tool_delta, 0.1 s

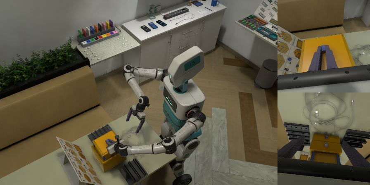R -22 1685 1243, -32 92 -22, 56 0 -83, 128. L -198 1657 1079, -49 57 66, 81 1 59, 13. Base. Camera 1906, 1 72 69, 100 -2 0

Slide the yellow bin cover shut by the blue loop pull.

R500500500 L494503500500500500487 B500500500
